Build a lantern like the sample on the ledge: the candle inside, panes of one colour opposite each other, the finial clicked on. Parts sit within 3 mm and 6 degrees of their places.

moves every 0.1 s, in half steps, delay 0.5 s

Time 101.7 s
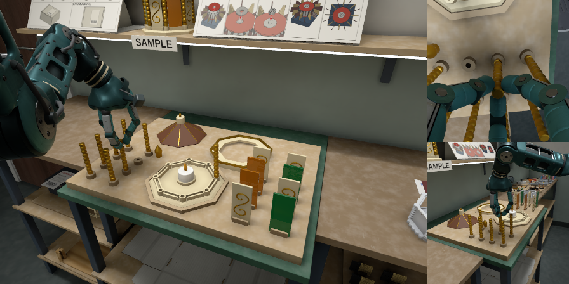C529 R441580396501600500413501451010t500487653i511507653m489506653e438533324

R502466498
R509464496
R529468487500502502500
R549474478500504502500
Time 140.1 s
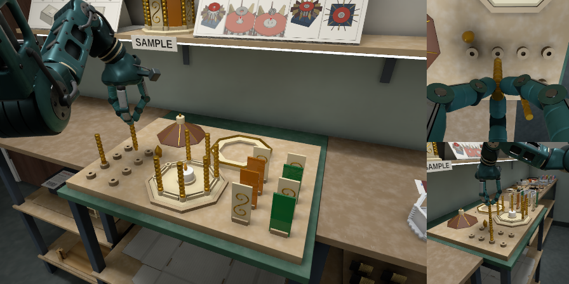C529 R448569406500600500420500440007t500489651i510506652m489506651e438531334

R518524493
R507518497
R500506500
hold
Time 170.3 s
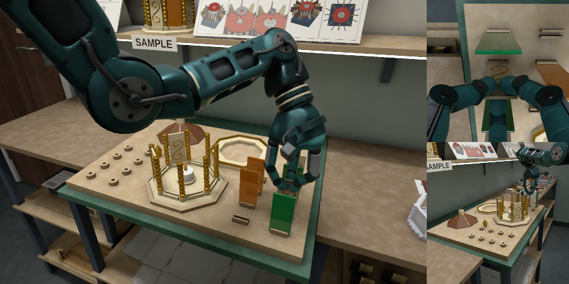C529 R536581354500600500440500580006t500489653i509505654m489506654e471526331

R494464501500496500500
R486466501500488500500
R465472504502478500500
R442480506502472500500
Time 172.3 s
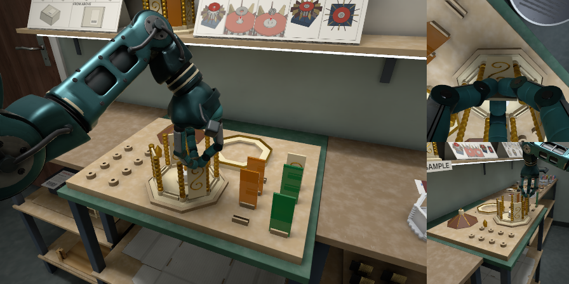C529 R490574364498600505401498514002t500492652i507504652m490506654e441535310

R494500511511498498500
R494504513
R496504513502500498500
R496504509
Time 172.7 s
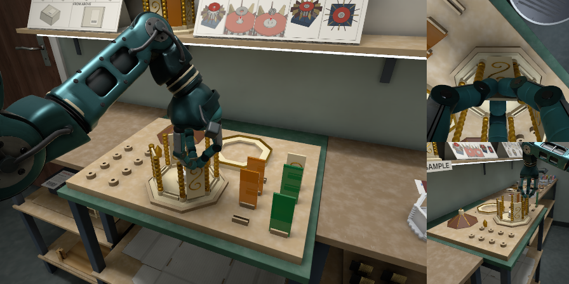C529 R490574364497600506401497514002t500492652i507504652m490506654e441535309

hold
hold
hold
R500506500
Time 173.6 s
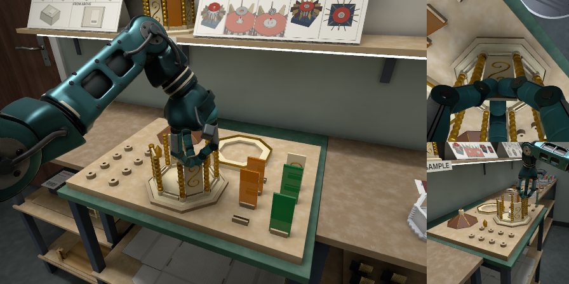C529 R489575367499599510401498513002t500492652i507504652m490506654e440535308

R500500500
hold
Rm511494494
Rt500502498i496498497m508496495
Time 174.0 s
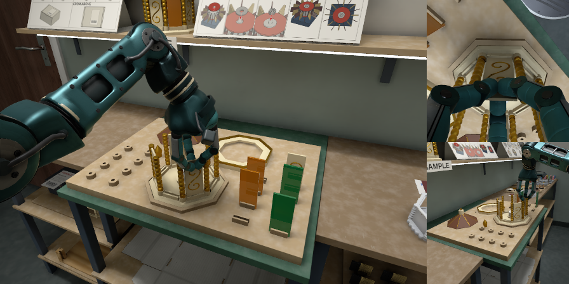C529 R489578367499599510401498513002t500492652i507504652m490506654e440535308

Rt500496500i502501500m501499498
Rt500492501i507504501m496502499
Rt500492501i507504501m496502499
Rt500494501i507504501
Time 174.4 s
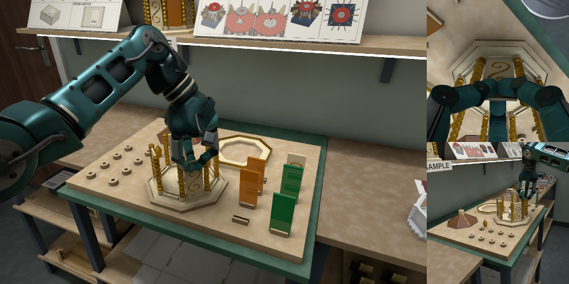C529 R489578367499599510401498513002t500492652i507504652m490506654e440535308

Rt500498500i503502500
hold
hold
Ri499500500
hold
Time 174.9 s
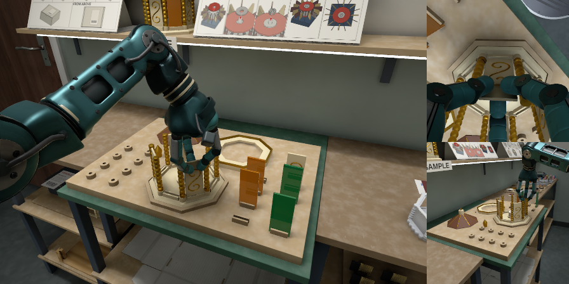C529 R489578367499599510401498513013t500485653i512507652m487507652e440535308

hold
R500484500
R500468500
R508462501500498500500
R520466504498496500500i501500500
R547476510496492499500
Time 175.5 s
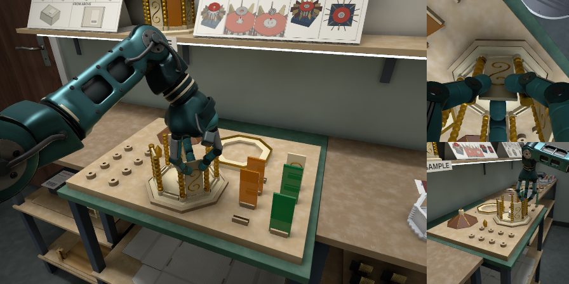C529 R489578367499599510401498513018t500483653i515508653m485508652e440535308

R572486517496490499500t500499500m499501500
R595496523496490499500
R605500525494488499500t500499500i501501500
R609504526494486499500t500499500
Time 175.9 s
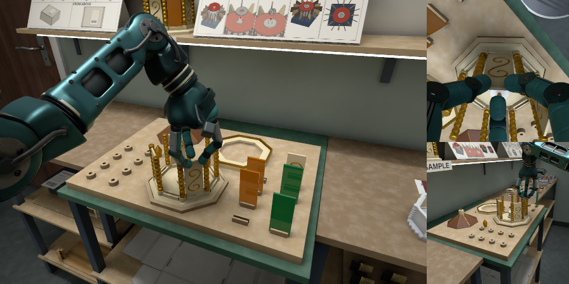C529 R489573367499599510401498513017t500483653i514508652m485508652e441535309

R611504526494486497500t500499500m499501500
R610506524496488497500i501501500
R609508526496488497500
R603512525496488497500
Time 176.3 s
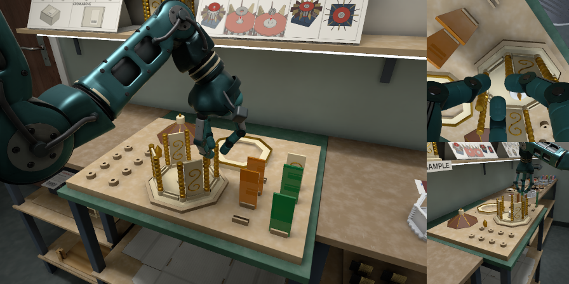C529 R503570370499600508400498507019t500482653i515509653m485509652e448534318

R591514522496488497500
R562522515497492495500
R535532508499494496500
R511538504
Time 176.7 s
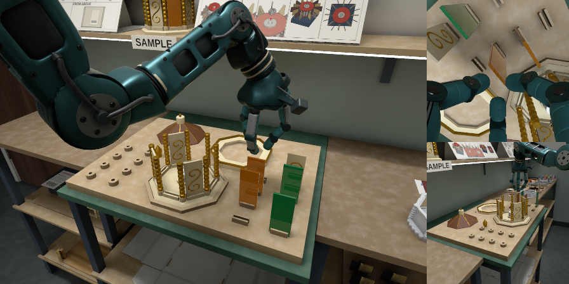C529 R526571375498600503400498497021t500481653i516509653m484509652e462529329

R502536502
R498524500
hold
R500502500
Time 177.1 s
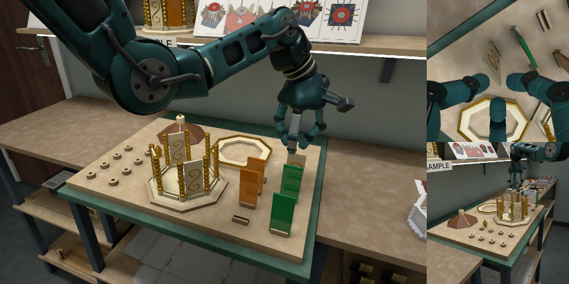C529 R545574379499600500401499489022t500481653i517510653m483510652e476522337

hold
hold
hold
R500500502t500503500i497499500m502499500
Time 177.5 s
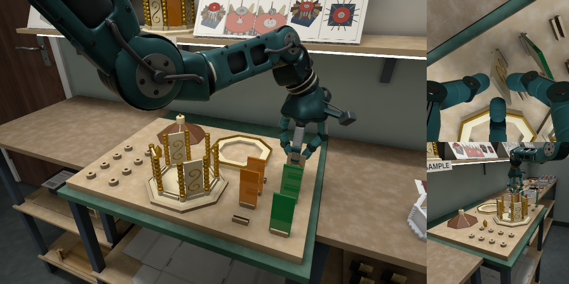C529 R546581379500600500401500488022t500481653i517510653m483510652e477521337

Rt500505500i496497500m504498500
R502500500t500505500
Rt500505500i495497500m504498500
Rt500505500i495497500m504498500
Rt500505500i495497500m504498500
Ri499499500m505497500
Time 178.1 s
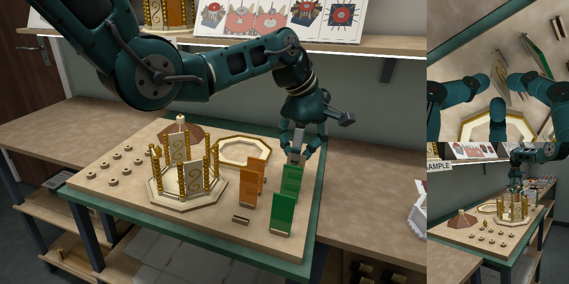C529 R546581380500600500401500488021t500482653i516509653m484509652e477522337

Rt500500499m505497500
Rm506497499
Rt500502499i496498498m502499498
Rt500506498i492495496m506497496
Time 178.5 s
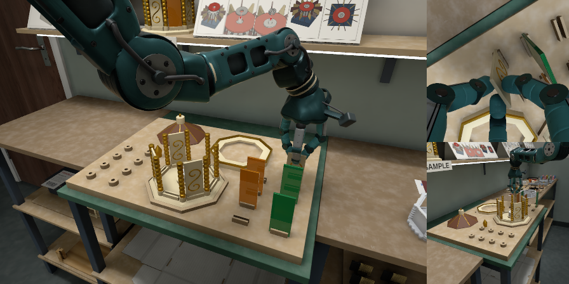C529 R547581380500600500401500488009t500488653i511506653m488507653e477521337

Rt500509497i488493494m509495494
R500498500
R500486500
R498472502
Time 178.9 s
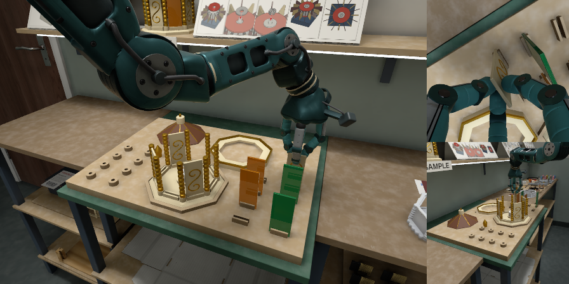C529 R547581380500600500401500488006t500489652i512507654m492505654e477521337

R496464501500506500500
R489464504498512502500
R470472511498520502500
R450480519498528502500
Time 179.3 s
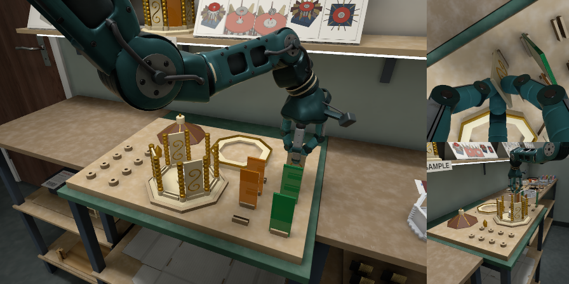C529 R547581380500600500401500488003t500492652i511506653m493504652e477521337

R433490525498534502500
R430492526496536501500
R426496525495538503500
R428498526497538504500
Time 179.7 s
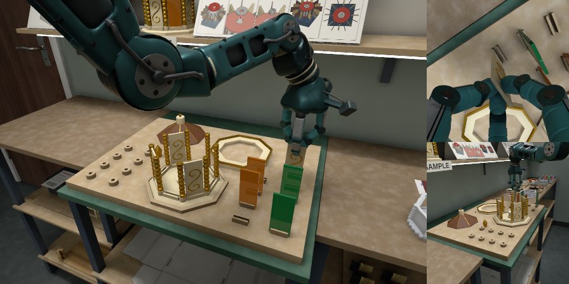C529 R546575380500600500400500492002t500492652i511506653m493504652e477521338

R428500526497538504500
R428502526497538504500
R424502525497538504500
R425504523497536504500
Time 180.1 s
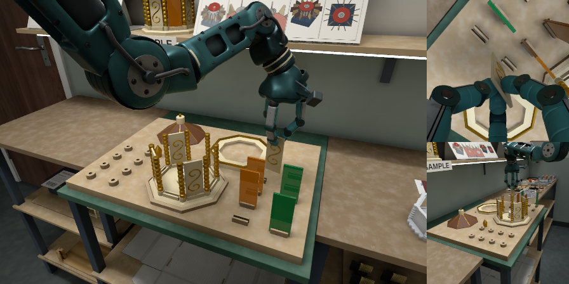C529 R533572384499600499401499515002t500492652i511506653m493504652e471523341

R436510515497530504500
R456516506499522504500
R478514500
R492506499500504502500
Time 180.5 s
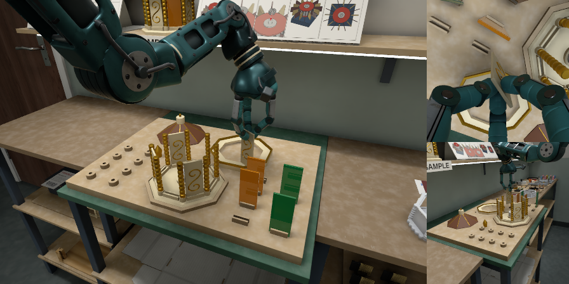C529 R518572390497600498409498542002t500492652i511506654m493504652e466522345

hold
hold
R489500496498498500500
R477502492494498499500
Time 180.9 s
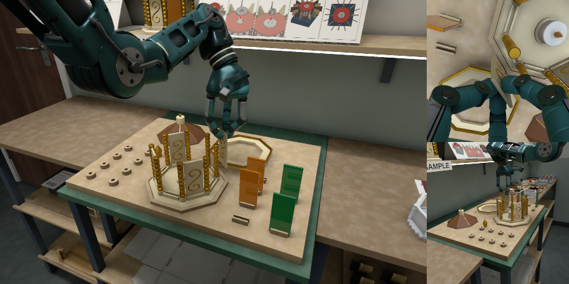C529 R505574393495600497420497560002t500492652i511506654m493504652e462522348

R473504489
R479504490
R489502494
hold
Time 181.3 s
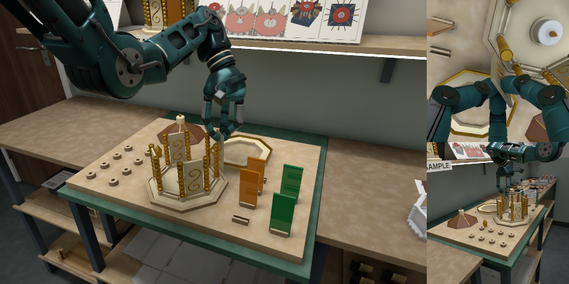C529 R504575393494600497421497562002t500492652i511506654m493504652e462522348

hold
R500508500
R500514500
R500516500
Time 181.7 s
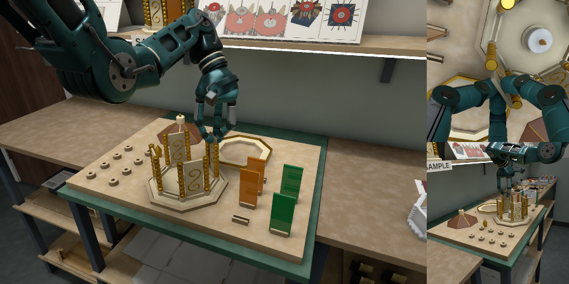C529 R500575391495600495421499561002t500492652i511506654m493504652e459524346

R500514500
hold
hold
hold
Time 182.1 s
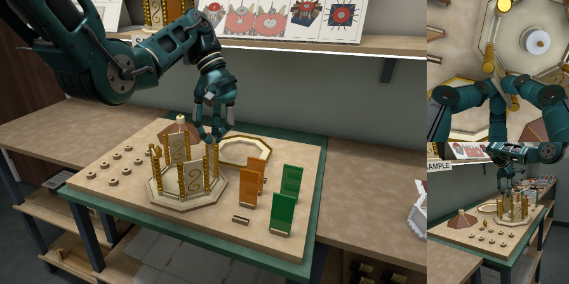C529 R499576391494600495421499561002t500492652i511506654m493504652e459524346

R500502500t500504498i492495496m506497497
Rt500501499i497498499m502499499
Rt500499500i501500500m499500500
Rt500499500i501501500m499501500
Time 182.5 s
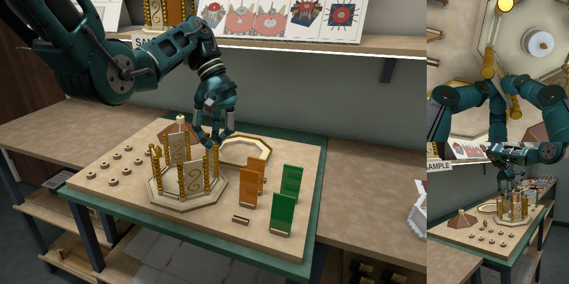C529 R499578391494600495421499561002t500492652i511506653m493504652e459524346

Rt500498500i501501500m498501500
Rt500497500i502501499m498501500
Rt500493500i504502499m495503500
Rm495503500
Ri501501499
hold
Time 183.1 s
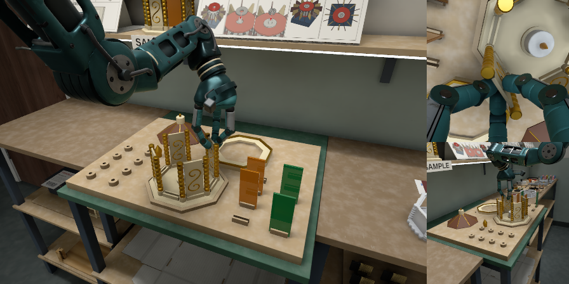C529 R499579391494600495421499561006t500491652i513507654m492505652e459524346

hold
hold
R500484500
R500470500
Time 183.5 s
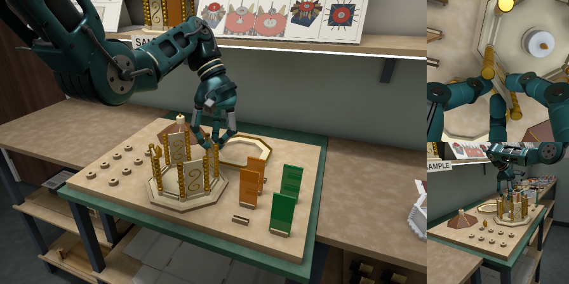C529 R499579391494600495421499561016t500484652i516509653m487507652e459524346

R502462498500502498500
R509466496502504498500t500499500m499501500
R527474487504506499500
R547484476505508497500t500499500
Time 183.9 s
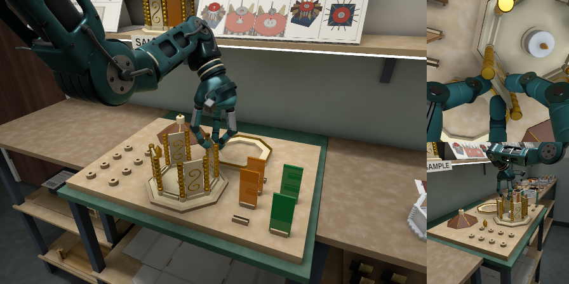C529 R499579391494600495421499561017t500484652i515509652m486508652e459524346

R566494461503510496500t500499500
R580498451503514496500t500498500i501501500m499501500
R587502446502516498500
R589506447500516498500i502501500m498501500
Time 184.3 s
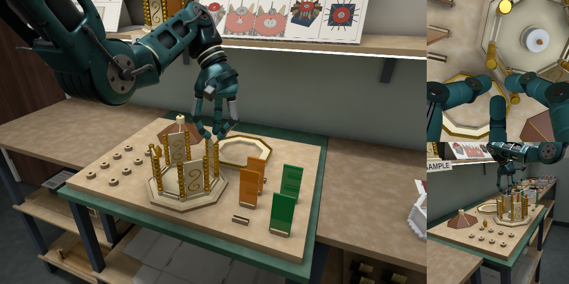C529 R501571390495600496422499563017t500483652i515509652m486508652e459524346

R587510446501514496500
R584510448501514496500
R576512453501514496500
R564516459501512496500
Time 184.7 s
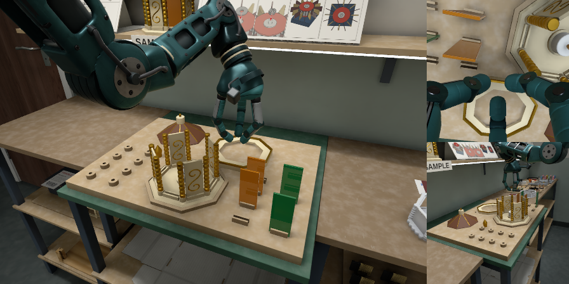C529 R515570382497600499428499569019t500482652i515509652m485509652e464524343

R541524473501508496500
R521532487500506498500
R507536497
R502534500
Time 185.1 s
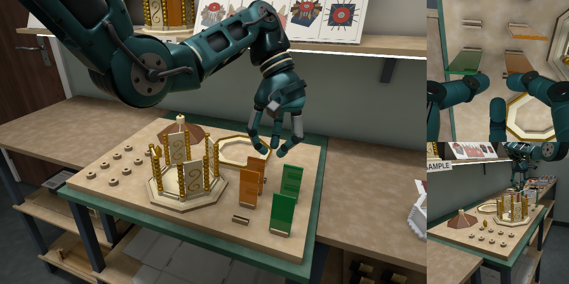C529 R533572371498600500435499576022t500481652i517510652m483510652e473522340

R500522500
hold
hold
hold
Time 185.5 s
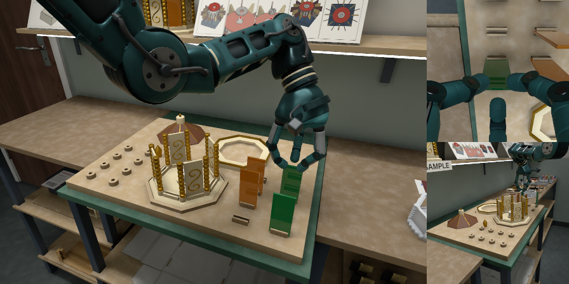C529 R540578366499600500440499580022t500481652i517510652m483510652e478520339

Rt500505500i496498500m504498500
hold
Rt500505500i496498500m504498500
Rt500505500i496498500m504498500
Rt500505500i496498500m504498500
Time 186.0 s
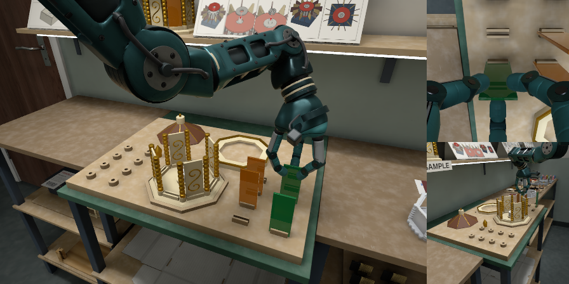C529 R541581366500600500440499580022t500481652i517510652m483510652e479520339

Rt500505500i496498500m504498500
Rt500505500i496497500m502499500
Rt500499500i495497500m500500499
Ri495497499m500500499
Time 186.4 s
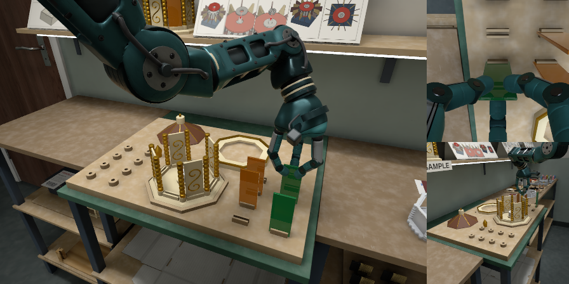C529 R541581366500600500440500580013t500486652i513508652m487508652e478520339

Rt500502499i498499499m502499499
Rt500507498i495497497m507496497
Rt500509497i492495495m511494495
R500492500i492495495
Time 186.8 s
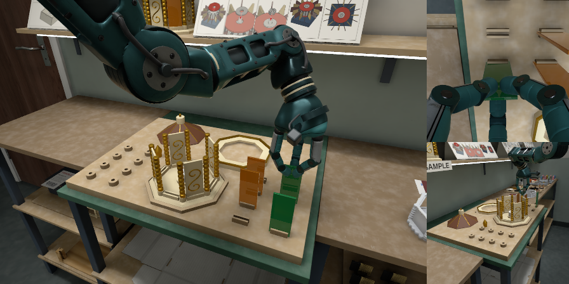C529 R541581366500600500440500580006t500491653i509505653m488507653e478520339

R500480500
R498468500498498500500
R496462501498492500500t500507496
R483456503498482502500
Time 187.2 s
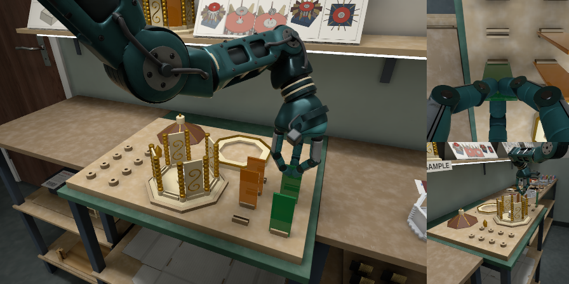C529 R541581366500600500440500580003t500492653i507504653m489507653e478520339

R467450504497472504500
R450448505497466504500
R441450510499462504500
R439454511499462504500
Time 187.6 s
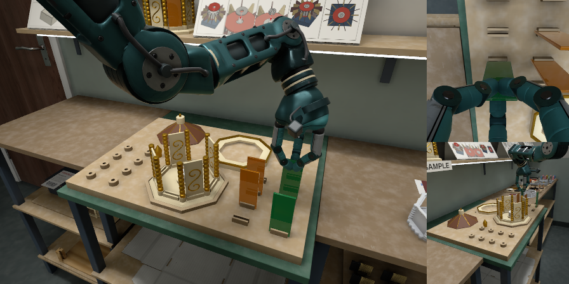C529 R540577366500600500439500579002t500492653i507504652m489506653e478520339

R439456513499464504500
R438460515501464506500
R440464518501464506500
R440468518501464504500
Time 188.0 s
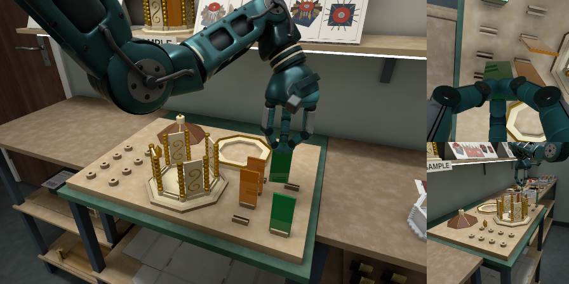C529 R533567367499600498424500565002t500493652i507504652m489506653e473523337

R440470518503462505500
R440476518503462505500
R442480518503464505500
R442488518503464505500
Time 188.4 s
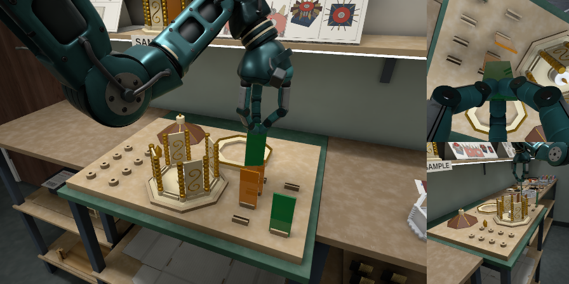C529 R520558370496600498410497543002t500493652i507504652m489506653e466527335

R442498520504464503500
R442508520504464503500
R444518520504464503500
R444530520506464503500
